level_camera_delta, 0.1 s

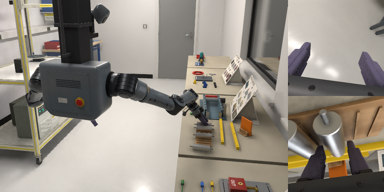R 421 772 1766, 63 77 -14, 22 0 97, 43. L -375 842 1931, 53 85 3, 31 -16 -94, 94. Base. Camera 1657, 0 31 95, 100 0 0

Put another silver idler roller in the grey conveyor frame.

R507510498500500500500 L500500500 B500500500
